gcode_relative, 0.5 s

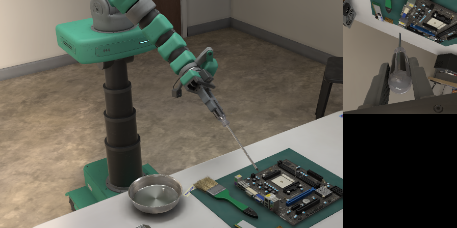R 740 -19 204, 87 3 -50, -32 80 -51, 27. Camera 1759 -755 846, -77 44 -46, 52 85 -4

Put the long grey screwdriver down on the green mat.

G91 G1 X-4.0 Y-16.8 Z-66.3 A28.2 B-10.9 C-13.7 S0.5
